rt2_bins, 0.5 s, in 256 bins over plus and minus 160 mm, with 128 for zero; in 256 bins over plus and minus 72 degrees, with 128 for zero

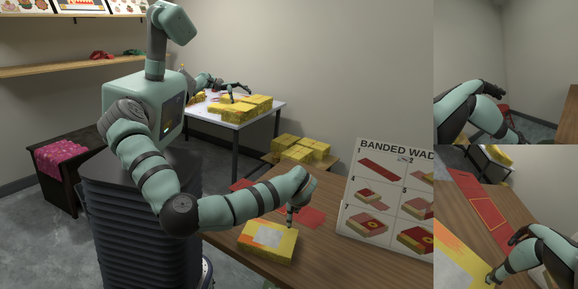R 541 -133 60, -1 0 -100, 22 98 0, 33, tips 13 7 107, 13 69 92, 5 36 62. L 260 479 245, 67 -41 -62, -72 -56 -41, 81, tips 13 10 103, 18 -89 104, 3 -89 105. Base. Camera 493 -823 602, -24 87 -42, 96 27 1

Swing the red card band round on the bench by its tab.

0 173 168 119 128 127 114 161 129 133 124 128 127 128 128 128 128 128 128 128 128 128 128 0 128 128 128 128 128 128 128 128 128 128 128 128
